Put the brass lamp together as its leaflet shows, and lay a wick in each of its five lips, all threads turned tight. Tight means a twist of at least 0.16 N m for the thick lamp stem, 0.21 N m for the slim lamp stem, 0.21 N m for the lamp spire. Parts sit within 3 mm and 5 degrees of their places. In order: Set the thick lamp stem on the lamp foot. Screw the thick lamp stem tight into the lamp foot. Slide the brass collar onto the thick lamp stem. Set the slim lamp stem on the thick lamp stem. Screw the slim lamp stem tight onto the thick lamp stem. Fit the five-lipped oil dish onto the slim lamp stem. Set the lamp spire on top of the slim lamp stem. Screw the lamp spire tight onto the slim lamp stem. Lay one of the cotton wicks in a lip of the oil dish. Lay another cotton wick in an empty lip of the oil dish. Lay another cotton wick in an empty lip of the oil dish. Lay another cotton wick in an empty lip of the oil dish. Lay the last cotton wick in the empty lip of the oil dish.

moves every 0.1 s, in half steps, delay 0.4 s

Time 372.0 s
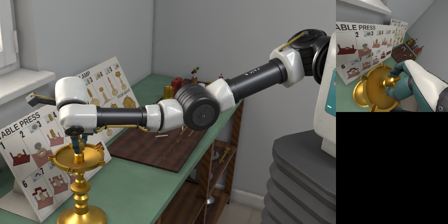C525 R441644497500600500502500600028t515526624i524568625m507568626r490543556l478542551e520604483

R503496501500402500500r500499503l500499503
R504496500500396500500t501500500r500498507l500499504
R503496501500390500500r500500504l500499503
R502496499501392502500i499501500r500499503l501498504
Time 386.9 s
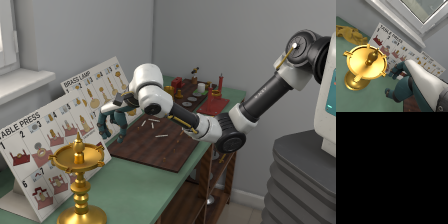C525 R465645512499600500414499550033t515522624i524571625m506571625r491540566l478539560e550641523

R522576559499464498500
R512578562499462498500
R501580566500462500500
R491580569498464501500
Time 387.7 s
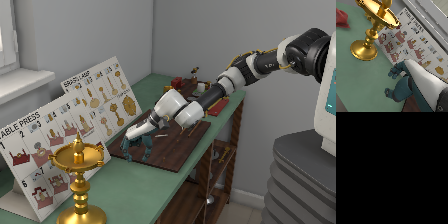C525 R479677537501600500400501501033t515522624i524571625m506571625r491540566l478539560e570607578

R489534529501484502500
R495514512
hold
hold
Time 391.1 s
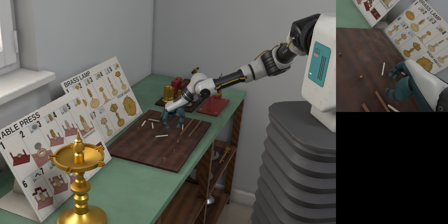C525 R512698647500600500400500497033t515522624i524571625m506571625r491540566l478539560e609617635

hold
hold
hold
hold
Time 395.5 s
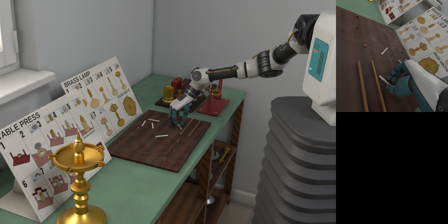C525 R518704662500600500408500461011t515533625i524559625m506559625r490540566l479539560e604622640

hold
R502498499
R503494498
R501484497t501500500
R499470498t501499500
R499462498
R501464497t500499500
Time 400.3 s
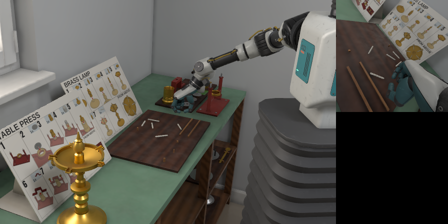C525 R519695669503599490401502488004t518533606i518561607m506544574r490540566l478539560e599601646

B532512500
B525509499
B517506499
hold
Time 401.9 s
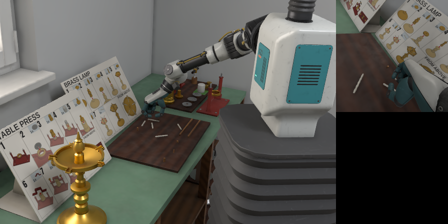C525 R489695655503599490401502489005t517533606i518561607m506544574r490540566l478539560e569601631

R500522496
R502510495
hold
R501496497
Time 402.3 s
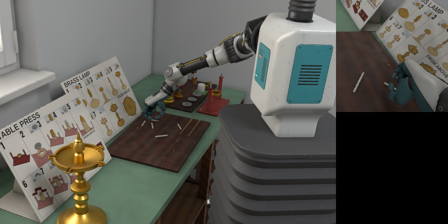C525 R489699655503599489401502489005t517533606i518561607m506544574r490540566l478539560e568606629

hold
R501498497
R499504498
R498512497
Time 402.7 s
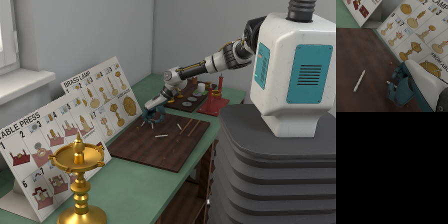C525 R489703655503599490401502489005t517533606i518561607m506544574r490540566l478539560e568611627

R498520497
R498524497
R498516497
R500506496
hold
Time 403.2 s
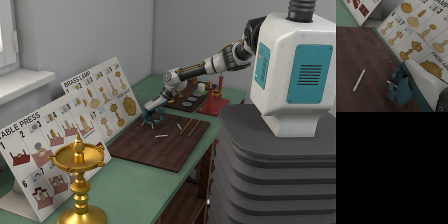C525 R489704655503599490401502489005t517533606i518561607m506544574r490540566l478539560e567613625

hold
Ri500500501
hold
Rt500505500i500496501
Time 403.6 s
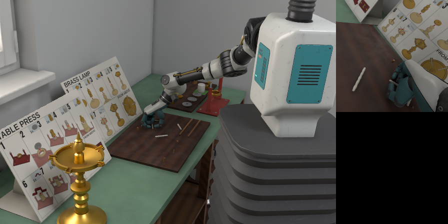C525 R489709655503599490401502489004t517533606i518561607m506544574r490540566l478539560e564617622

hold
Ri500495500
Ri501495500
Ri501495500
Rt500501500i501495500
Rt500498500i500500499
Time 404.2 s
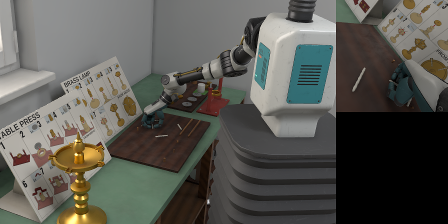C525 R489709655503599490401502489000t517536606i518559608m506543574r490540566l478539560e564617622

Rt500501498i500499498m500500498r500500498l501500498
Ri500498498m500500497r500500497
R501496497t500503498i500497499m500500497l501500497
Rm500500497r500500497
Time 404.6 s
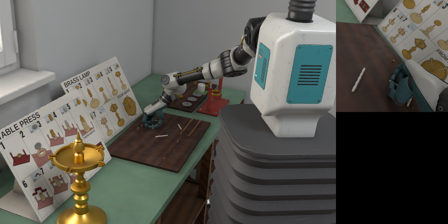C525 R489709655503599490401502489000t517537606i519554608m506543574r490540566l478539560e564617622

Rt501503499m500500497r500500497l500500497
Rm500500497
R501492497m500500497r500500497l500501498
R501476497m500500497l500501498
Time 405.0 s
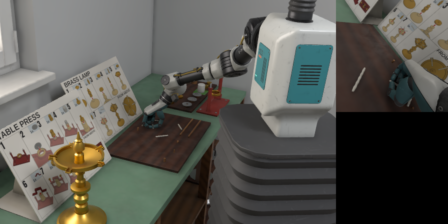C525 R489709655503599490401502489000t517537605i519554607m506544572r490540563l479539558e564617622

R499454498
R498430497500498500500m500501498r500501498l500501498
R494416490500496500500
R484410475502492499500
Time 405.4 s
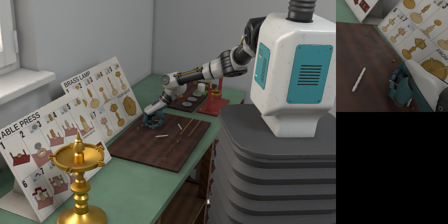C525 R489709655503599490401502489000t518538605i519554607m506544568r490540560l479539555e565617623

R470412455502488499500i500497499m500500499r500502499
R456428435500482500500
R447446422500478500500
R441460416500476500500
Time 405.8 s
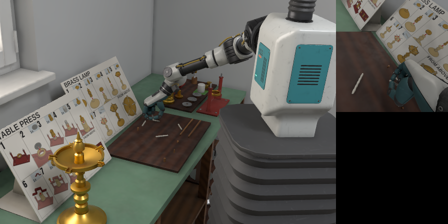C525 R488696654503599490401502487000t518538605i519554607m507545565r490541558l478541552e568603630

R439470415502474499500
R438474414503474501500t500503499i501496498
R437474412501474502500
R438474414501474502500
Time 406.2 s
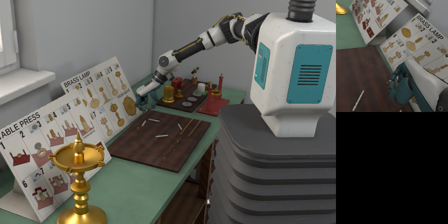C525 R479681642505600491403502475000t518537605i519553608m507545565r490542557l478541552e563586635

R438474414503474501500
R437474412503474501500
R439474413501474502500
R444474412501474502500
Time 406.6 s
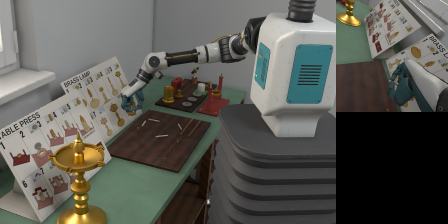C525 R466676624506600493410503457000t518537606i519553608m507544564r490542557l478541552e561609627

R446472409503472501500
R450472407503472501500
R456472405503472501500
R461472403503472501500
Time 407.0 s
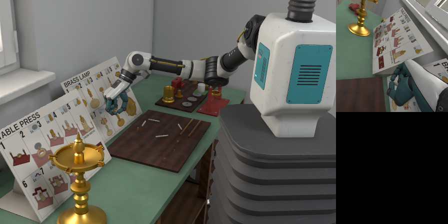C525 R453671605506600496420502440000t518537606i519553608m507544564r490542557l478541552e546625612

R467472401501472502500
R473470398501472502500
R475470399501472502500
R481470396501470502500
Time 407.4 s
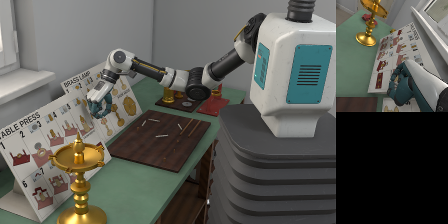C525 R441666586506600499434503425000t518537606i519553608m507544564r490542557l478541552e529631593

R487470395501470502500
R494472396501472502500
R497472394501472502500
R498470395501470502500
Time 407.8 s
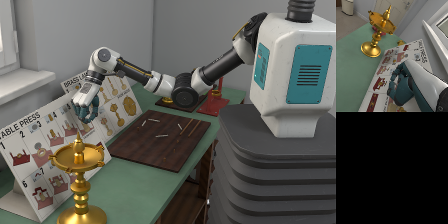C525 R434660564505600501451503413000t518537606i519553608m507544564r490542557l478541552e517630575

R498470395501470502500
R500472394501472502500
R502472393501472502500
R501470396501472502500
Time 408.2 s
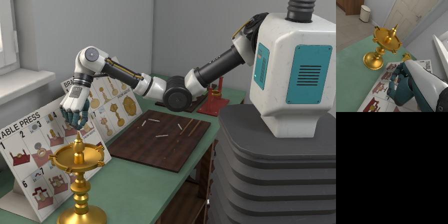C525 R432655542504600503472504404000t518537606i519553608m507544564r490542557l478541552e510626557

R500470394499472503500
R501478403499474503500
R501490412499476503500
R503514443501484502500
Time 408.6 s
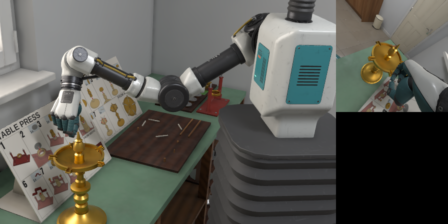C525 R431649519502600504493504400000t518537606i519553608m507544564r490542557l478541552e505619541

R502532471501492502500
R503534489
R503520496
R503508501
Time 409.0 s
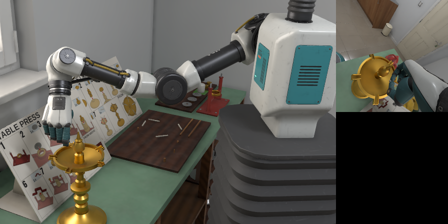C525 R431645498500600504513504401000t518537606i519553608m507544564r490542557l478541552e502607529

hold
hold
hold
hold
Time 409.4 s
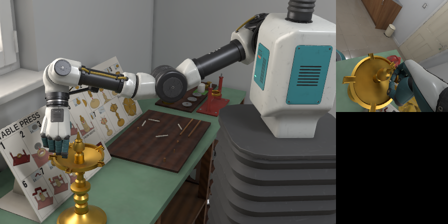C525 R431652495499600505517505402000t518537606i519553608m507544564r490542557l478541552e501606527

hold
R506496499
hold
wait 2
R501502497
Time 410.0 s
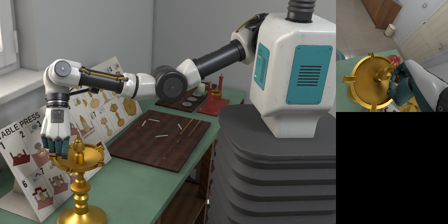C525 R431652495499600505517505402000t518537606i519553608m507544564r490542557l478541552e501606527

R499508498499500498500
R500510500
R503510501
R503506498
R503504498
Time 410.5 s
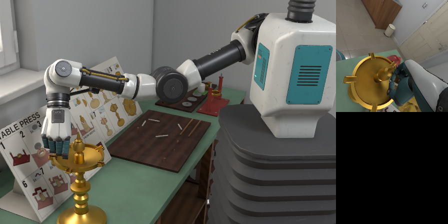C525 R431652495499600505517505402000t518537606i519553608m507544564r490542557l478541552e502606527

R502502499
hold
hold
R503496498
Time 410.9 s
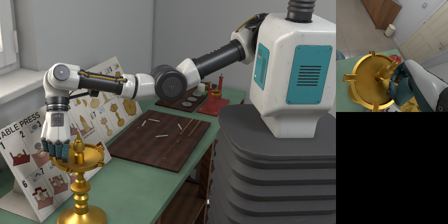C525 R431655495500600504517504401000t518537606i519553608m507544564r490542557l478541552e501606528

hold
hold
Rt500501500i500498499
Rt500501500i500499500
Rt500498500i500502500
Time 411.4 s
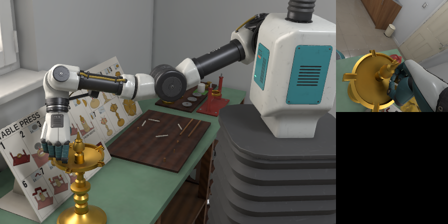C525 R431656495500600504517504401000t518537606i519553608m507544564r490542557l478541552e501605528

Rt500497500i500503500
hold
Rt500499500i499504500m500499503r500499502l500500502
Rt500501500m500500506
Rm500499507r500498506l501498505
Ri500501500m500500503
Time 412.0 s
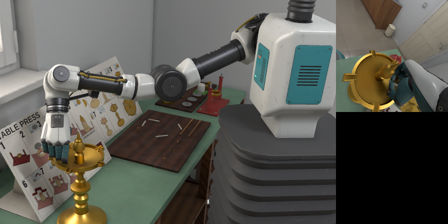C525 R431656495500600504517504401000t518536606i519554608m507544564r490542557l478541552e501605528

Rm500500502r500500504l500500503
Rm500500502r500500502l500500502
Rr500500502l500500502
R503486498m500500502
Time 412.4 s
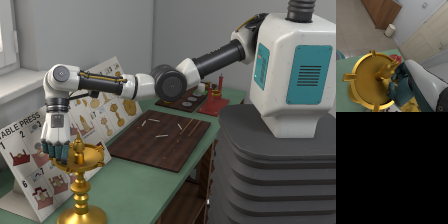C525 R431656495500600504517504401001t518535606i518558608m507544570r490541560l478540554e501605528

R503466498m500500502r500500502
R503452510501504502500l500500501
R503448533501510502500
R500466562500520500500
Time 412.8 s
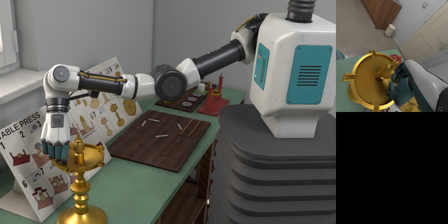C525 R431656495500600504517504401000t518536606i518559608m507543573r491540565l479539559e501605528

R497492589498528501500
R498516602499534498500
R498522607499536498500
R497520605500534500500
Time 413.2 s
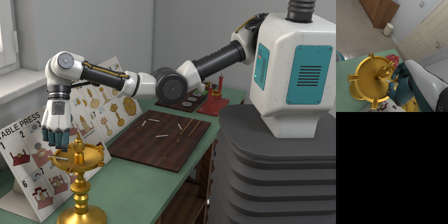C525 R431647500499600504511504401000t518536606i519559608m507543574r491540566l478539560e502608529

R499518604501534502500
R498518602501534502500
R498520607500536500500
R500520606500536500500
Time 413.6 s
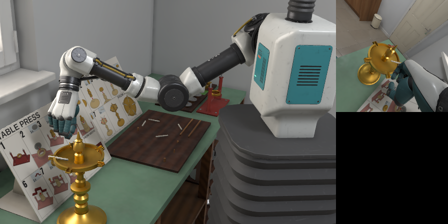C525 R430650522501600503486503401000t518536606i519559608m507543574r491541566l478539560e505619542

R502520605500536500500
R506520604500534500500
R513518605501534502500
R521518603501536502500
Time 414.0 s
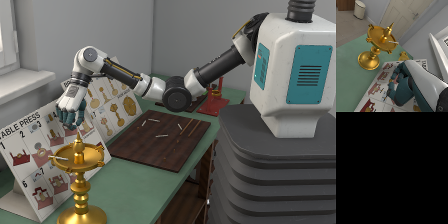C525 R429655546501600503461503408000t518536606i519559608m507543574r491541566l478539560e510626557

R529520601501536502500
R541520597501534502500
R552518592500534500500
R563516584500532500500
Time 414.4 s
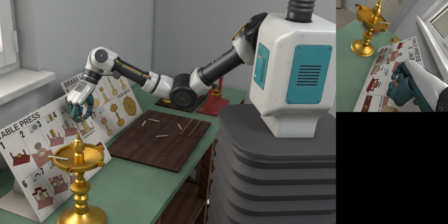C525 R430660569502600503438503421000t518536606i519559608m507543574r491541566l478539560e516630574

R575516577500530500500
R580516569500528500500
R583518570500528500500
R575522572501528502500
